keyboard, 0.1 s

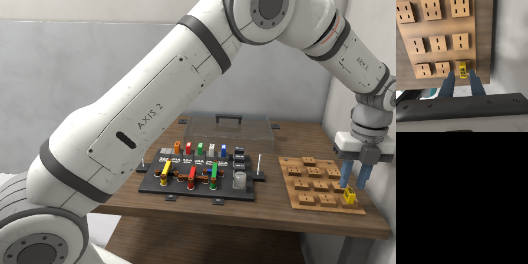R 369 390 548, -1 100 0, 99 1 -12, 28. Base. Camera 458, 0 43 90, 100 -1 0

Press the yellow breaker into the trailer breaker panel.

-
